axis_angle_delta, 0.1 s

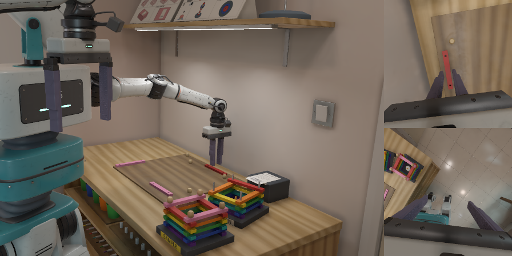R 356 -110 406, 0 0 -100, 0 -100 0, 128. L 255 781 49, 0 1 -100, -45 -90 -1, 27. Base. Camera 925 -667 572, -47 85 -23, 87 49 3

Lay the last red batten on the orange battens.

right position: 0.0 0.0 0.0
left position: 0.0 0.0 -0.7; rotation: -0.61 0.35 0.71 0.7
